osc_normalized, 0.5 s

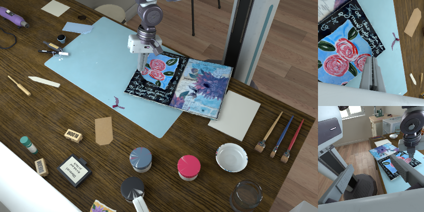R 355 -56 991, -42 84 -35, 88 47 9, 104. L 508 190 827, 30 20 -93, 95 -8 29, 1. Camera 680 886 1635, -18 -53 -83, -93 37 -4

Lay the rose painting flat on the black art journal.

[0.000, 0.000, 0.000, 0.000, 0.000, 0.000, -1.00, 0.081, 0.022, -0.233, -0.006, -0.035, 0.003, 0.99]
